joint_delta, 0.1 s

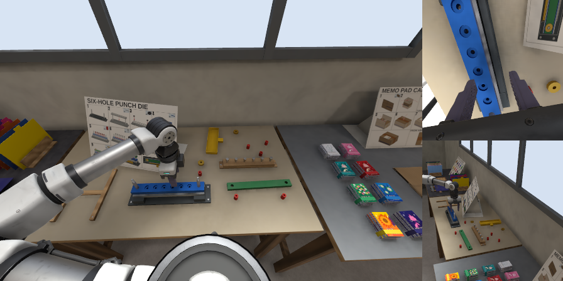R joints -86 95 88 131 85 88 44, 580 122 100, 0 0 -100, 100 1 0, 50. Torso joints 619. Base. Camera 251 -2 613, 71 -2 -71, -3 -100 0

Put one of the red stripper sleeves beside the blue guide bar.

R593502504464500498444490 T499 B500500500
